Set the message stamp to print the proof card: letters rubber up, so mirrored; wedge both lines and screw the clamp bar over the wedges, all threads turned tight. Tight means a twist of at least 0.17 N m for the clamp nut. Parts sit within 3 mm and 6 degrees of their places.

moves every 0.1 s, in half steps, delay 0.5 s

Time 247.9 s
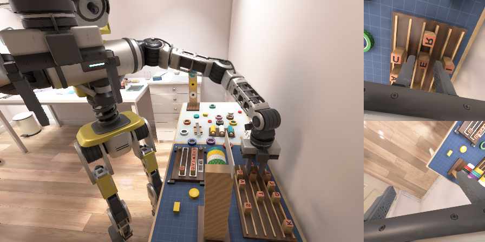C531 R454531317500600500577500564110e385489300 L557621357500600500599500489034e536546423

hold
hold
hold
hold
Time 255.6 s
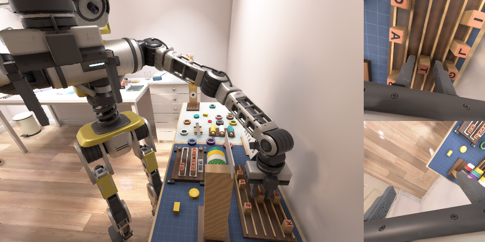C531 R454531317500600500577500564110e385489300 L555623336500600500599500490034e525548398

hold
hold
L500472500
L496446502
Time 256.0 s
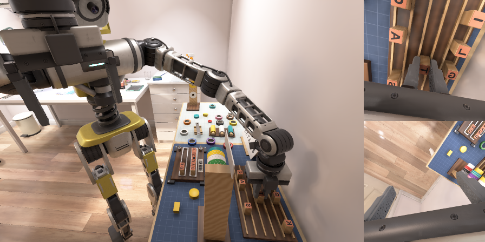C531 R454531317500600500577500564110e385489300 L555623336500600500599500490017e525548399

L478436514e535466546
L455444531
L432466545
L417488554
L410500559
L410502559
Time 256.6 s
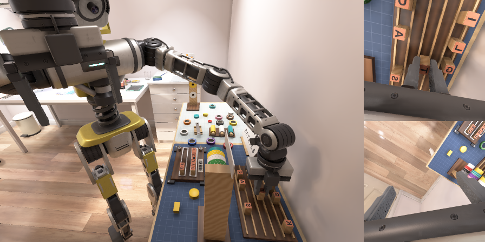C531 R454531317500600500577500564110e385489300 L555617336500600500599500490017e528546401

L410502559e508502549
L409502557e507496541
L409502557
L409502557
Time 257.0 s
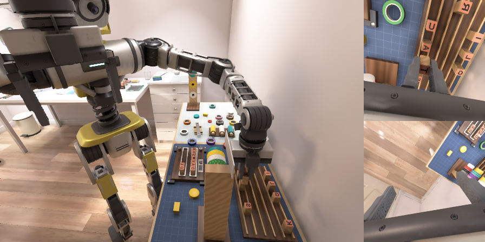C531 R454531317500600500577500564110e385489300 L541609345501600500599499490017e535542416

L412502558
L414504558
L422514547
L437524535
